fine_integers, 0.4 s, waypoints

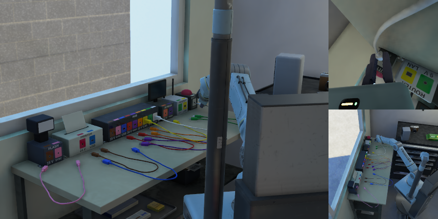R 880 -33 37, 72 -4 -70, -54 60 -59, 13. Base. Camera -1134 526 651, 94 -17 -29, -18 -98 1
87998,-3315,3691,-10488,21524,-4907,1324,0,0,0

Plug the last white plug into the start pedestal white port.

88504,-3186,3736,-10567,21328,-4860,44,-5,3,2
